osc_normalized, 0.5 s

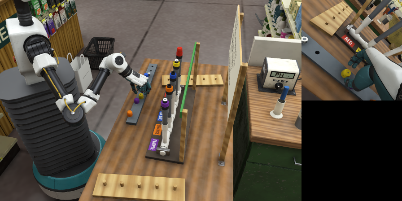R 440 -401 56, 0 0 -100, 86 -51 0, 34, tips 15 22 124, 24 71 125, 7 71 125, -10 40 66, -21 39 60. Base. Camera 31 -1376 906, 33 68 -65, 89 -46 -3

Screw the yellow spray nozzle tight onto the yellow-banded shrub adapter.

[0.002, -0.005, -0.115, 0.000, 0.000, 0.000, 0.54, 0.001, 0.027, 0.000, 0.000, -0.041, 0.000, -0.002, -0.041, 0.000, 0.000, 0.000, 0.000, 0.000, 0.000, 0.000, 0.000, 0.000, 0.000]
